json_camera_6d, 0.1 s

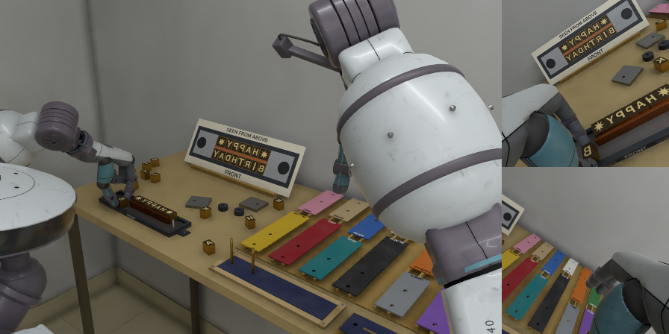R 173 1 725, -1 92 38, 64 -29 71, 119, tips 21 -14 152, 30 130 154, 6 130 155. L -328 75 1202, 3 91 42, -58 36 -73, 8, tips 21 -38 152, 24 -77 154, 9 -55 78. Base. Camera 562, 1 -92 -38
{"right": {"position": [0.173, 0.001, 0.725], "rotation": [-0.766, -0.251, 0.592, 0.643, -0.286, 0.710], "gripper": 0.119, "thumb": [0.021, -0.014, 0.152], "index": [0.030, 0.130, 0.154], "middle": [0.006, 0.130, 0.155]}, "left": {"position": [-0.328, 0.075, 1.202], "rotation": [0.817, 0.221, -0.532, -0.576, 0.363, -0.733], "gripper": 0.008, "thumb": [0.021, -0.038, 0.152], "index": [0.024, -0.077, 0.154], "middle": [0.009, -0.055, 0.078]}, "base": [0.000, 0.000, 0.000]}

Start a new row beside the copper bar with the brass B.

{"right": {"position": [0.173, 0.001, 0.725], "rotation": [-0.766, -0.251, 0.592, 0.643, -0.286, 0.710], "gripper": 0.119, "thumb": [0.021, -0.014, 0.152], "index": [0.030, 0.130, 0.154], "middle": [0.006, 0.130, 0.155]}, "left": {"position": [-0.326, 0.076, 1.201], "rotation": [0.817, 0.222, -0.532, -0.576, 0.361, -0.733], "gripper": 0.000, "thumb": [0.023, -0.048, 0.150], "index": [0.025, -0.067, 0.152], "middle": [0.009, -0.056, 0.078]}, "base": [0.000, 0.000, 0.000]}
